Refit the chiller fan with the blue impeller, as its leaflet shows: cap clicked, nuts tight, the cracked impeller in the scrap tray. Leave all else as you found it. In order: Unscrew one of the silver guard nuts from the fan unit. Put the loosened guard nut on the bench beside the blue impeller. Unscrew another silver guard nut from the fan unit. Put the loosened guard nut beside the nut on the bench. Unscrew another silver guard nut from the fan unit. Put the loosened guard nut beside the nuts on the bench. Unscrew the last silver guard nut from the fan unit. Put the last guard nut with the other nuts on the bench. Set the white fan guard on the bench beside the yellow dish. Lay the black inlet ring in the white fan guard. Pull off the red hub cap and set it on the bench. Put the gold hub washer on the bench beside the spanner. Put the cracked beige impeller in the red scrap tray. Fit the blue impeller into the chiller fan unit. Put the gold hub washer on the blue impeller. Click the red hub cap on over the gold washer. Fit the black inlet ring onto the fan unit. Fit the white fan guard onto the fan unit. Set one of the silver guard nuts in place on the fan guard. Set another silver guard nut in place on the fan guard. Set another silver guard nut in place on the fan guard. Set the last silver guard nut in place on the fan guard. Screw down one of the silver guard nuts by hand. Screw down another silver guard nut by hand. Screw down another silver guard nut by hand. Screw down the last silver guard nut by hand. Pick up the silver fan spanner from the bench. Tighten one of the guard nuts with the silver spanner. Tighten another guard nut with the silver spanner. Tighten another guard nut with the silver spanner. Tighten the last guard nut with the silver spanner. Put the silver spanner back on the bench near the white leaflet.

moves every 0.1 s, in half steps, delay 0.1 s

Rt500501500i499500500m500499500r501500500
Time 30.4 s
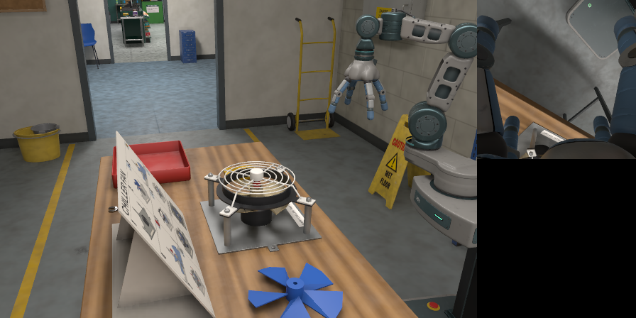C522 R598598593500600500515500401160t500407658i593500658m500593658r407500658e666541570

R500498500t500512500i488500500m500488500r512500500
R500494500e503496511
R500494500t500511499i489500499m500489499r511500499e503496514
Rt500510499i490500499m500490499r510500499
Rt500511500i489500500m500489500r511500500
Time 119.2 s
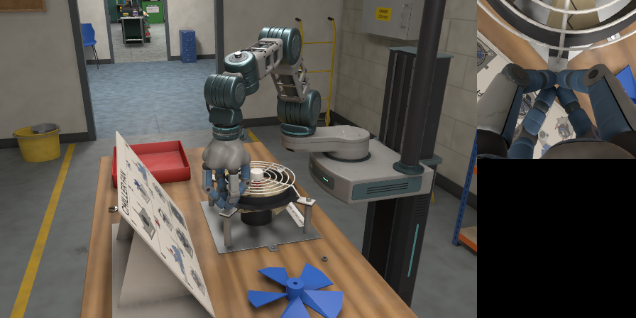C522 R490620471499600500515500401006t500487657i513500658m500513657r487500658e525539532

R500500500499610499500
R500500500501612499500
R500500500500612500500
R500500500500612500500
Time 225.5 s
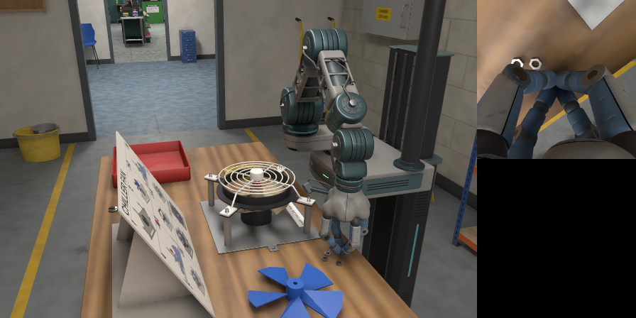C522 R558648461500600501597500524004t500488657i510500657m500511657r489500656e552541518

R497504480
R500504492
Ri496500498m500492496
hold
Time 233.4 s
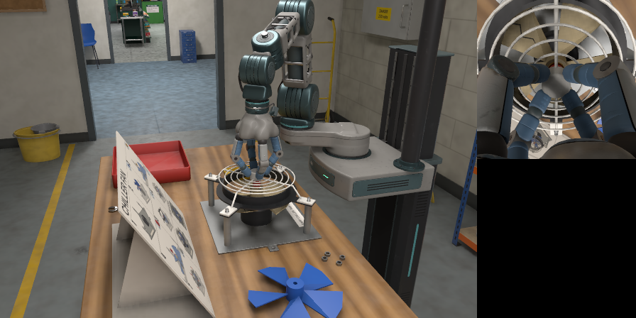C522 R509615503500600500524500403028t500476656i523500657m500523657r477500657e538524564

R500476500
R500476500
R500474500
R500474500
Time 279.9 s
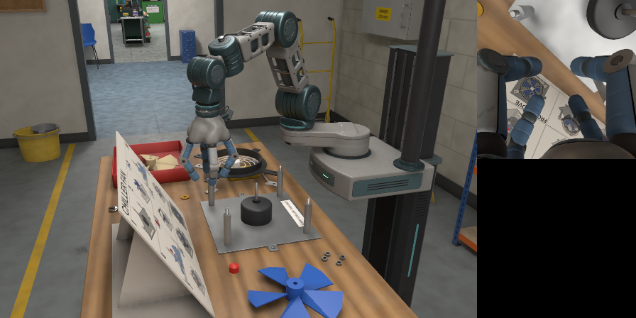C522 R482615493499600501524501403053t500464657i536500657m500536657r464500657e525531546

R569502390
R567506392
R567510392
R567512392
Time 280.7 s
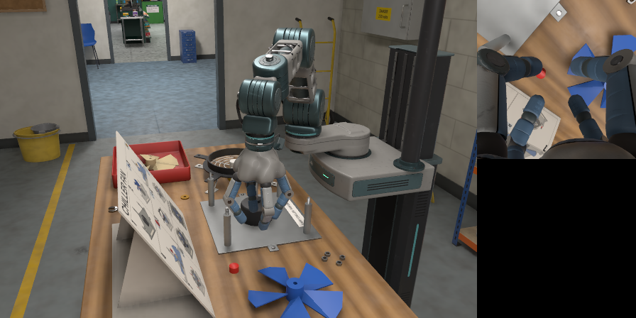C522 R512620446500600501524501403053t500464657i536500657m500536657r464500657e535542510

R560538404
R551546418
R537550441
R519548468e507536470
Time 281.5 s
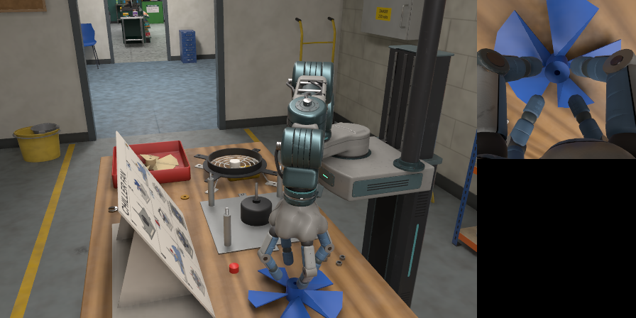C522 R525635424499600501524501403053t500464657i536500657m500536657r464500657e541555493

hold
hold
hold
hold
hold
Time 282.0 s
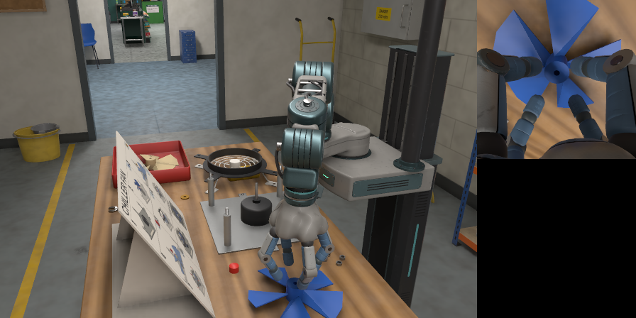C522 R525635424499600500524500403053t500464657i536500657m500536657r464500657e541555493

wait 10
R503518503
R504534504499500499500
R501538501
R499532501
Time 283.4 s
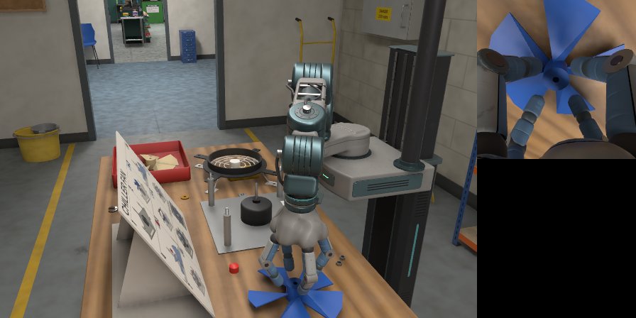C522 R526639424500600500524500403053t500464657i536500657m500536657r464500657e541556493

R500518500
R500506500
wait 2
Rt500503500i496500500m500496500r504500500
hold
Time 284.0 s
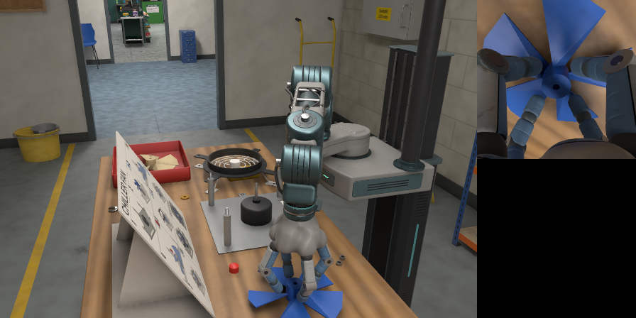C522 R526643424500600500524500403052t500465657i535500657m500535657r464500657e540557492

Rt500503500i496500500m500496500
Rt500503500i496500500m500496500r504500500
Rt500503500i496500500m500496500r504500500
Rt500503500i496500500m500496500
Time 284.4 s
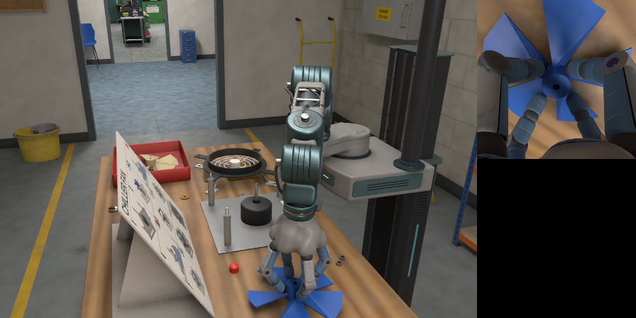C522 R526643424500600500524500403044t500468657i531500657m500531657r469500657e540557492

Rt500503500i496500500m500496500r504500500
Rt500503500i496500500m500496500r504500500
Rt500503500i496500500m500496500
Rt500503500i496500500m500496500r504500500
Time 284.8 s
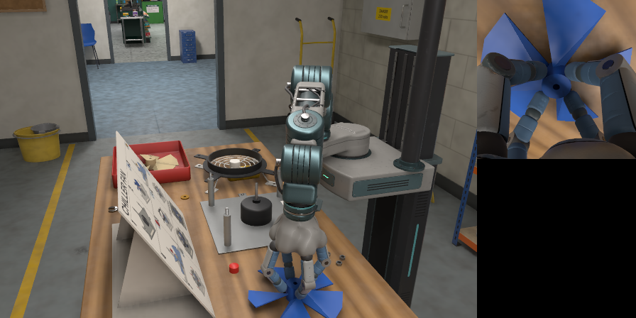C522 R526643424500600500524500403035t500472657i526500657m500526657r473500657e540557492

Rt500503500i496500500m500496500r504500500
Rt500503501i501500500m500501500r499500500
Rt500509496i484500492m500484492r515500493
Rt500520489i467500480m500468480r532500481
Rt500527482i456500468m500457468r543500469
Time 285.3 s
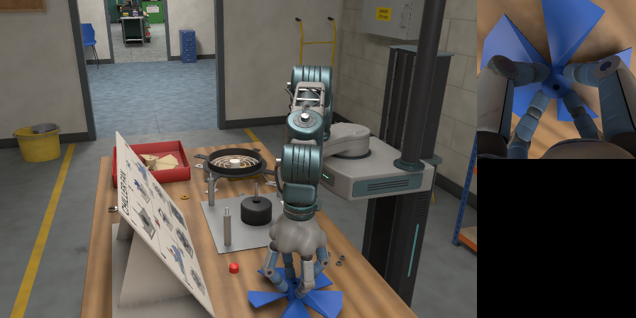C522 R526643424500600500524500403028t500476656i523500657m500523656r476500656e540557492

Rt500526484i458500470m500458470r541500471
hold
hold
R501474501
R500446506
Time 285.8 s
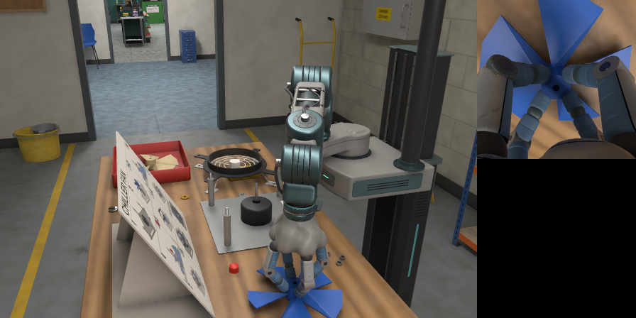C522 R526642425500600500524500403026t500477655i523500656m500522656r477500656e540556493

R496422527
R488414554
R482416579
R480426596
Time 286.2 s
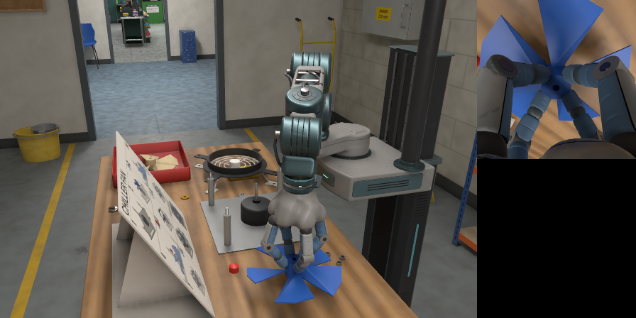C522 R524626432500600499524499403026t500477655i523500656m500522656r477500656e539545504

R478438606
R478446612
R477454616
R475460617
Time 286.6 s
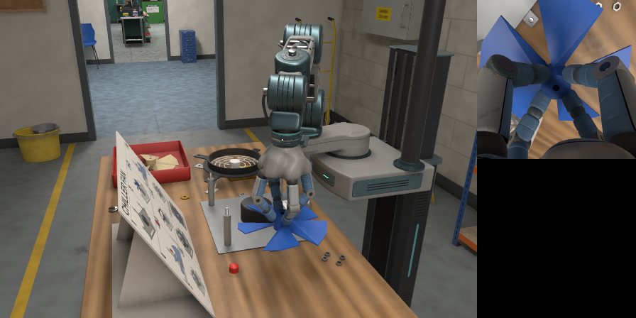C522 R520613454500600499524499403026t500477655i523500656m500522656r477500656e537532527

R477466619
R478472620
R477480621
R475488620
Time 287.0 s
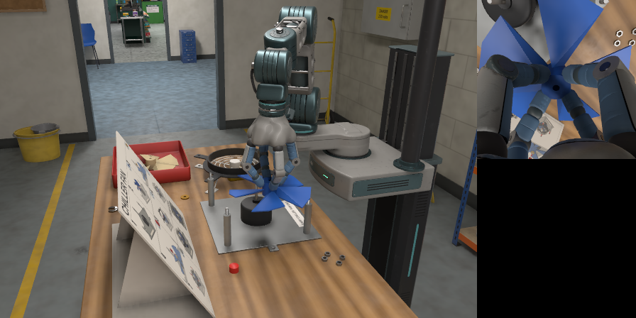C522 R515607479500600499524499403026t500477655i523500656m500522656r477500656e538525550

R478502609
R482518590
R488532559
R491536531
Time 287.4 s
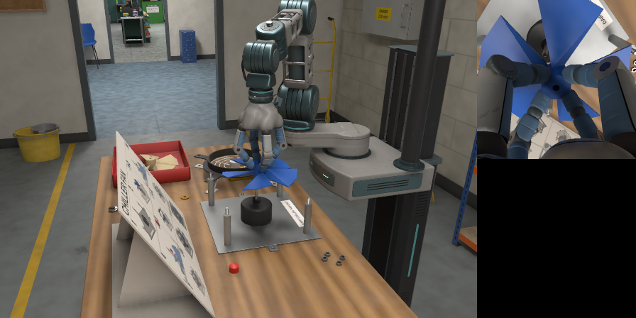C522 R511607499500600499524499403026t500477655i523500656m500522656r477500656e540523563

R497524511
hold
hold
hold
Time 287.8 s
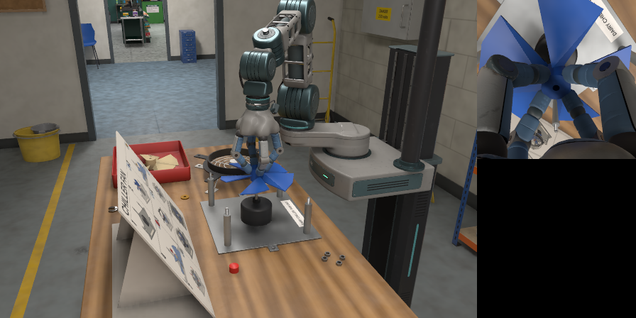C522 R510612503500600500524500403026t500477655i523500656m500522656r477500656e539523564

R500500500
R500502500
R497506500
R497508500
R500510500
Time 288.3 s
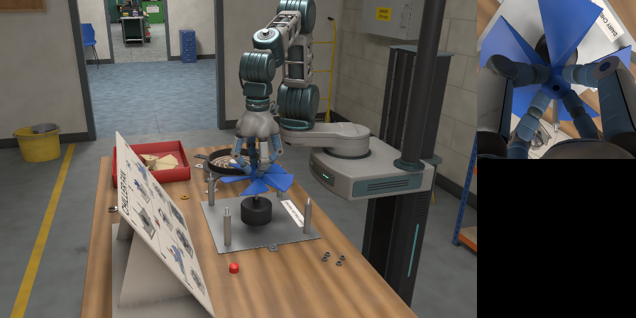C522 R509613503500600500524500403026t500477655i523500656m500522656r477500656e539523564

R500510500
R500510500
R500512500
R501512501
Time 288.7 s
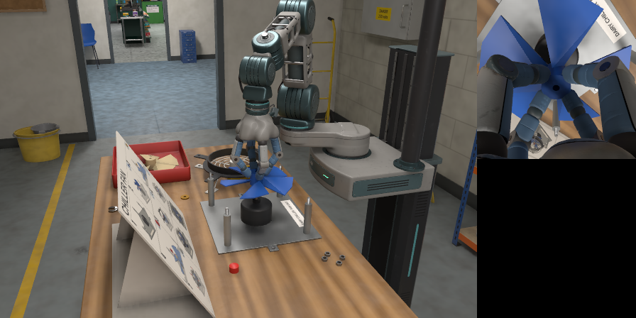C522 R509616503500600500524500403026t500477655i523500656m500522656r477500656e539523563

R500510500
R499510501t500524486i459501470r540501471
R499512501i459501470r540501471
R500512500i459501470r540501471
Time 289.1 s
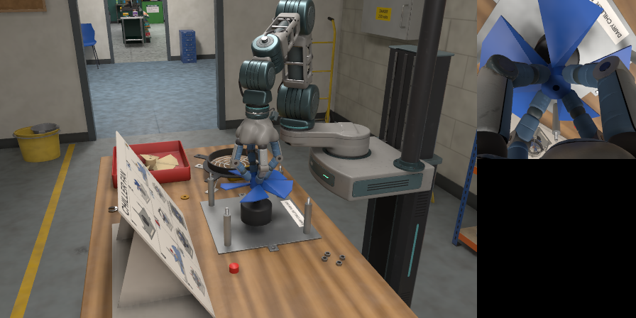C522 R509619503500600500524500403026t500477655i523500656m500522656r477500656e538524562

R500510500i459501470r540501471
R500510500i459501470r540501471
R501510501i459501470r540501471e494506500
R501512501i459501470r540501471
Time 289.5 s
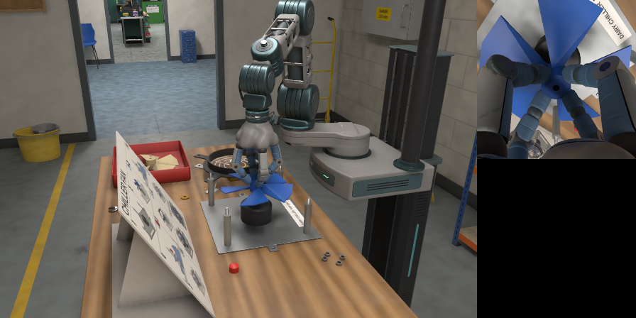C522 R509621503500600500524500403026t500477655i523500656m500522656r477500656e538524561

R500512503i459501470r540501471
R499512501i459501470r540501471
R499510501i459501470r540501471
R500510500i459501470r540501471
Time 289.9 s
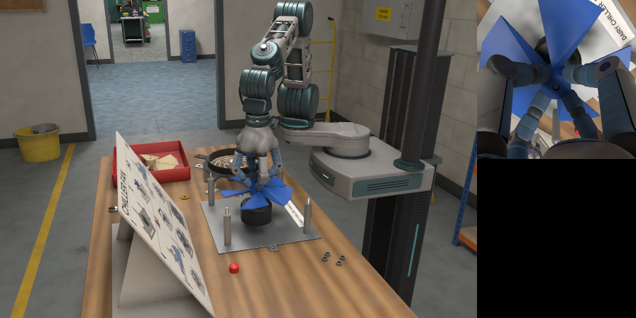C522 R509623503500600500524500403026t500477655i523500656m500522656r477500656e537525561

R500510500i459502470r540502471
R500512500i459502470r540502471
R500510500i459502470r540502471
R500510500i459502470r540502471
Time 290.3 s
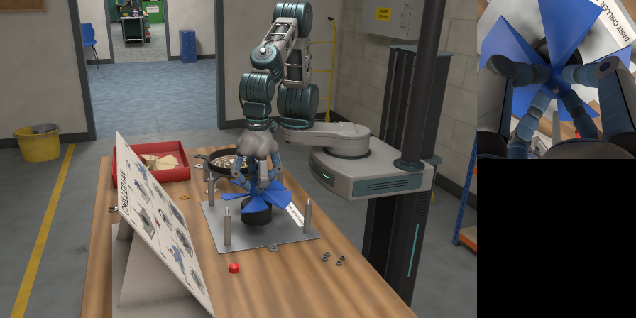C522 R509626503500600500524500403026t500477655i523500656m500522656r477500656e536525560

R500508500i459502470r540502471
Ri459502470r540502471
Ri459502470r540502471
Ri459502470r540502471
Ri459502470r540502471
R501502501t500519490i467501479m500468480r532501480
Rt500507498i488501495m500488495r512501495
Rt500499500i501500500m500501500r499500500
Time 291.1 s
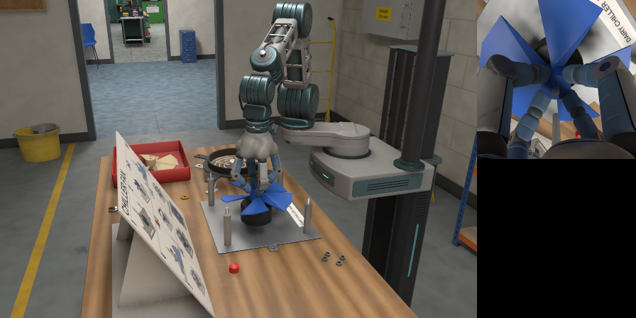C522 R509627503500600500524500403027t500477655i523500656m500522656r477500656e536525559

R500502500t500497500i503500500m500503500r497500500
hold
hold
R500496500
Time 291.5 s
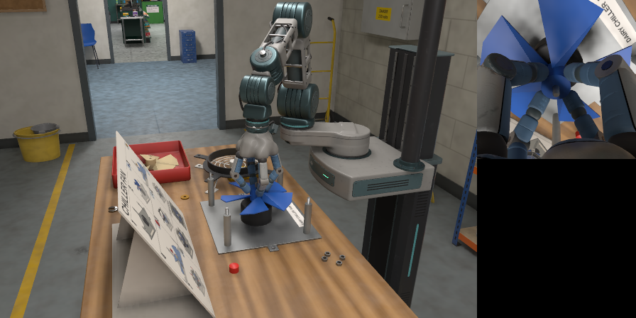C522 R509627503500600500524500403033t500473656i526500657m500525656r474500656e536525559

R499472501
R491444506
R467426521t500501500i502500500m500502500r499500500
R438422539t500499501i503500501m500503501r498500501
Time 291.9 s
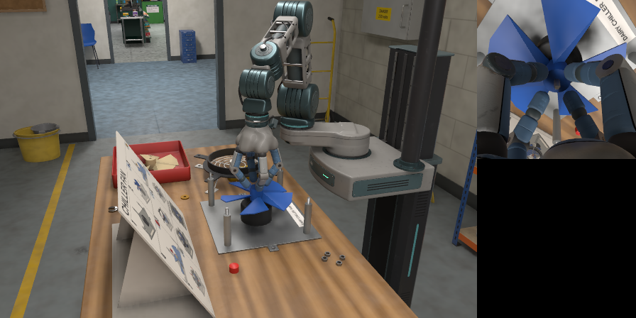C522 R509621503500600500525500403033t500473656i526500657m500526656r474500656e537524562

R412438556t500497502i504500501m500504501r497500501
R398458564r497500501
R389484567
R388502569t500499500
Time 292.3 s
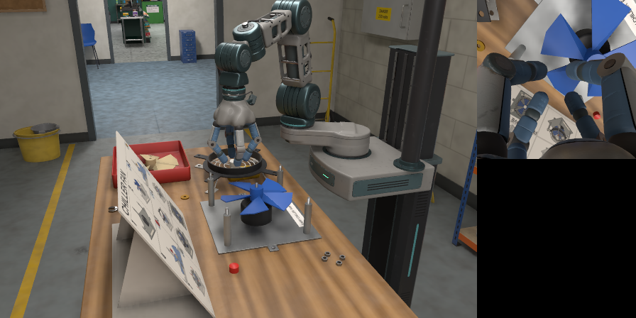C522 R489607516500600499524499403039t500471657i529500657m500529657r471500657e533524569

R391526569501500501500t500499500i501500500m500501500
R396546566r499500500
R408572557
R425592546
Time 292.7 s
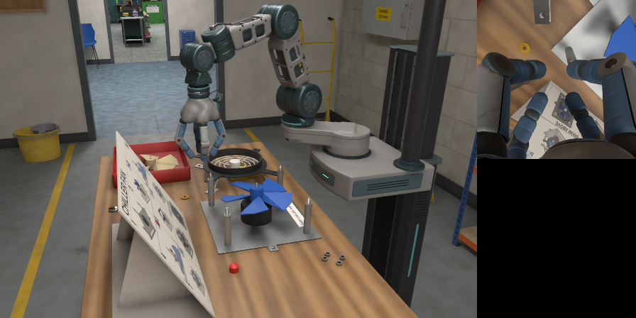C522 R466614530501600500525500403041t500470657i530500657m500530657r470500657e521529569

R447600532
R469598520
R487584510
R497562503
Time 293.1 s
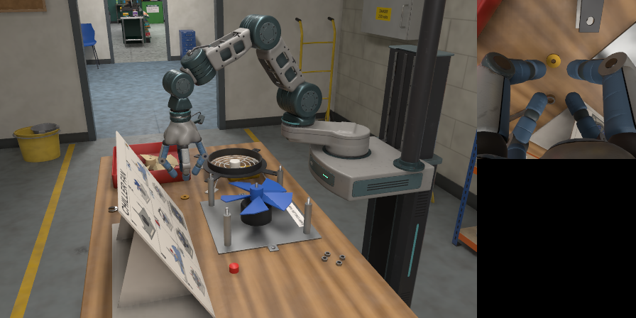C522 R457632536501600500525500403041t500470657i530500657m500530657r470500657e513535567

R500534500
hold
hold
hold
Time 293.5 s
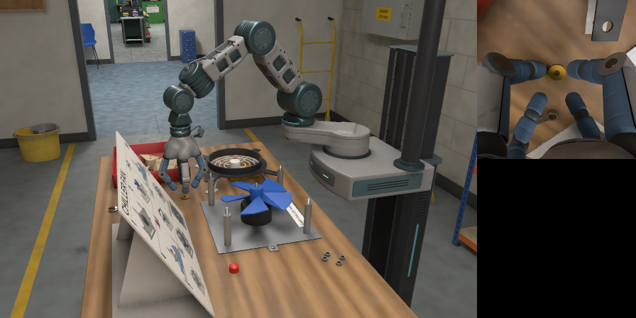C522 R456641536500600500525500403041t500470657i530500657m500530657r470500657e510537566

R500518497e494512500
R500534497
R500536500
R500528500
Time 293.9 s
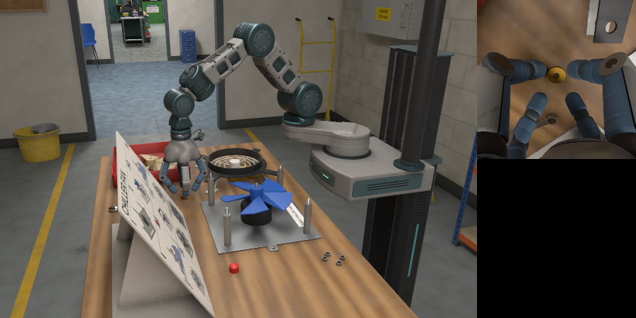C522 R456645536500600500524500403041t500470657i530500657m500530657r470500657e508540565

R501516499
hold
hold
R500502500t500505500i495500500m500496500r504500500
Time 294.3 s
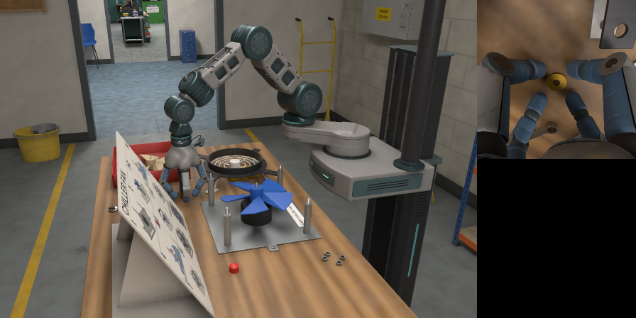C522 R456648536500600500524500403041t500470657i530500657m500530657r470500657e507541565

hold
Rt500505500m500496500r504500500
Rt500505500i495500500m500496500r504500500
Rt500505500i495500500m500496500r504500500
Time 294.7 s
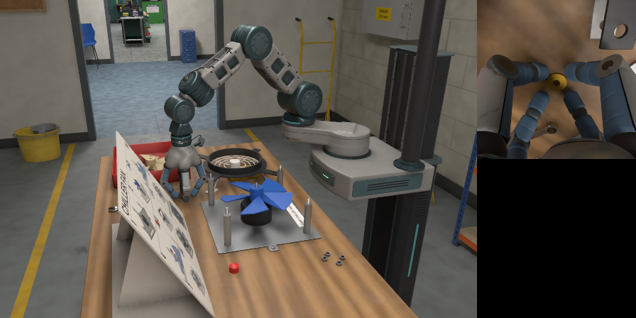C522 R456648536500600500524500403033t500475657i526500657m500526657r473500657e507541565

Rt500505500m500496500r504500500
Rt500505500i495500500m500496500r504500500
Rt500505500i495500500m500496500r504500500
Rt500505500m500496500r504500500
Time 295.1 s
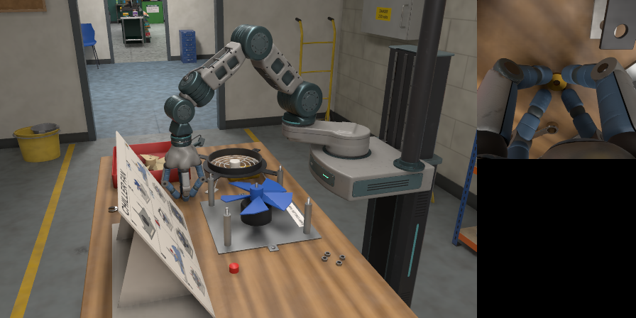C522 R456648536500600500524500403022t500481657i521500657m500522657r478500657e507541565

Rt500505500i495500500m500496500r504500500
Rt500505500i495500500m500496500r504500500
Rt500499500i495500500m500501500r504500500
Rt500499500i501500500m500501500r505500500
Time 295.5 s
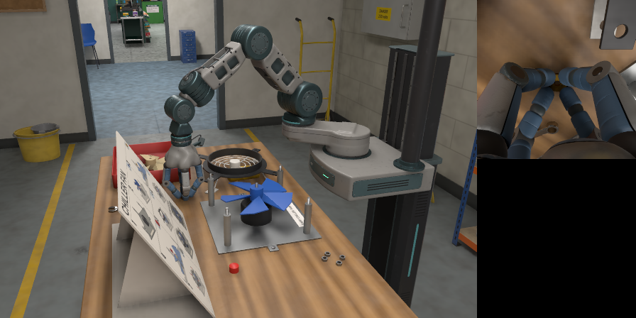C522 R456648536500600500524500403015t500485658i516500658m500519658r483500657e507541565

Rr505500500
Rr505500500
Rr506500500
Rr506500500
Rr507500500
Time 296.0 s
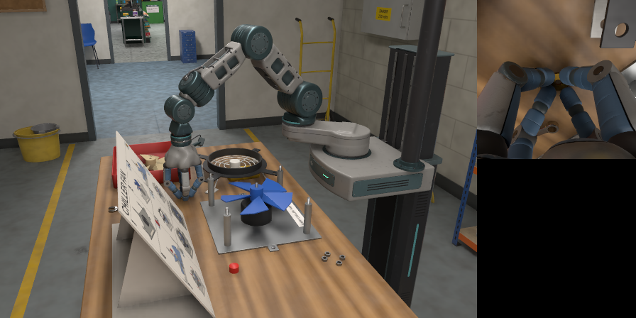C522 R456648536500600500524500403017t500484658i519500658m500520658r487500658e507541565

Rt500501500i498500499m500499500r505500499
Rt500506497i491500496m500492497r508500495
Rt500510495i484500492m500485493r515500490
Rt500512494i480500490m500482491r519500488
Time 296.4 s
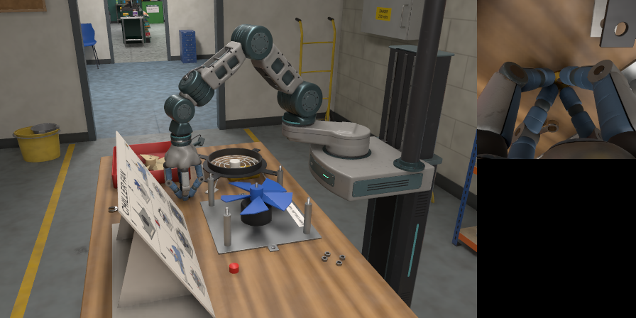C522 R456648536500600500524500403011t500486657i517500657m500516656r491500657e507541565

Rt500510495i481500490m500485492
hold
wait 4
R500482500
R504456499
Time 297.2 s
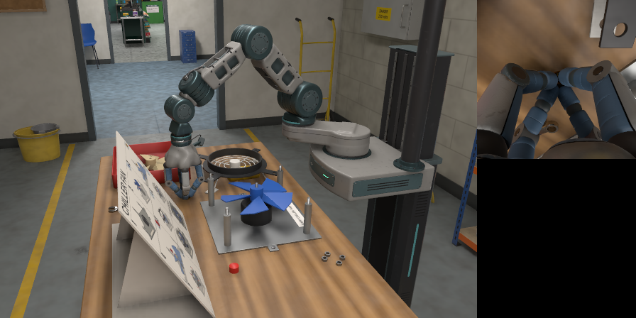C522 R456647536500600500524500403007t500489656i517500657m500515656r491500657e508540565

R510420493
R521396487
R537388475
R557392464
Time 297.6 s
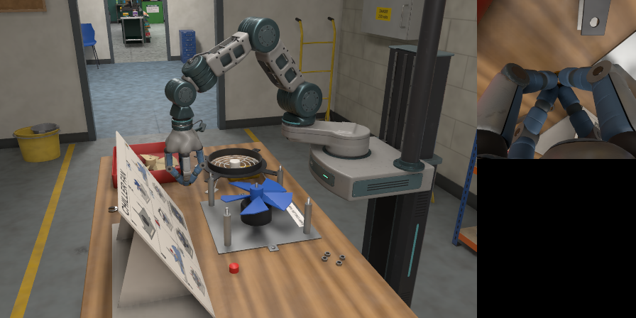C522 R458633535499600500524500403007t500488656i517500657m500515656r491500657e514534567

R575406451
R589420443
R598440437
R604458431
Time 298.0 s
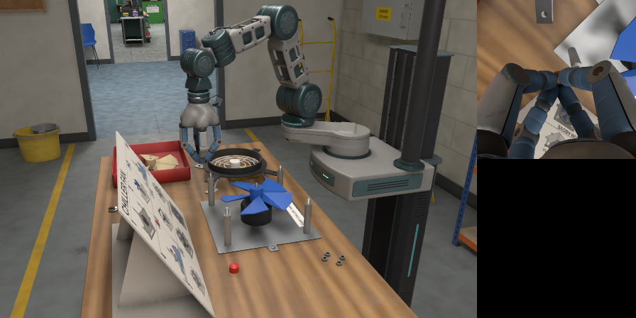C522 R476611523499600500524500403007t500488656i517500657m500515656r491500657e530525569

R609480429
R609500429
R598522437
R581538448
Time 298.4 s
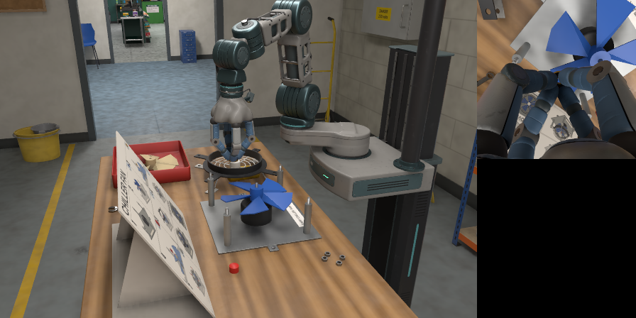C522 R498608509499600500524500403007t500488656i517500657m500515656r491500657e538523566

R553548468
R527546485
R509528494
R501510499
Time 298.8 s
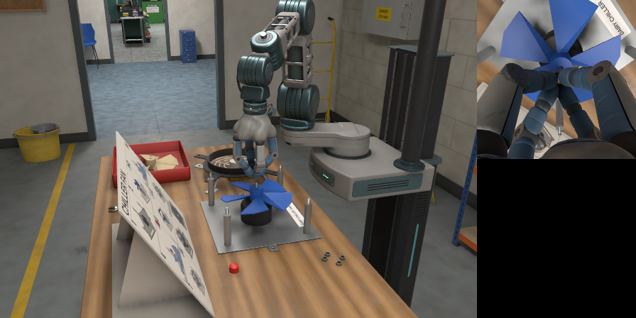C522 R508616503499600500524501403007t500488656i517500657m500515656r491500657e538524562

hold
hold
hold
R500502500
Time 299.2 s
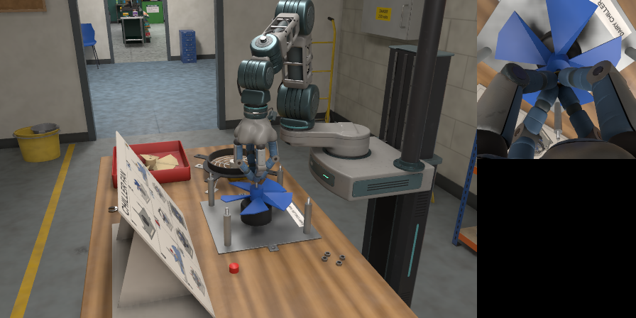C522 R508618503500600500524500403007t500488656i517500657m500515656r491500657e538524562

R500506503
R500508503
R500510500
R500510500
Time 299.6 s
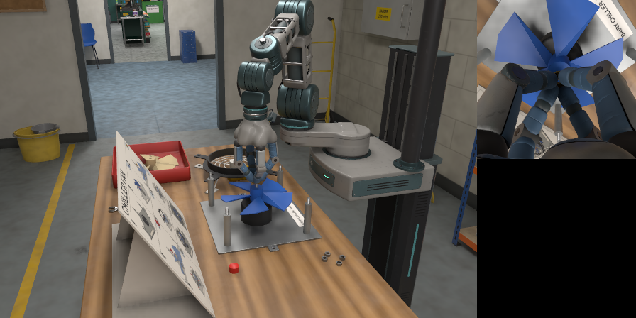C522 R508619503500600500524500403007t500488656i517500657m500515656r491500657e538524562

R500510500
R500510500
R500510500
R500510500
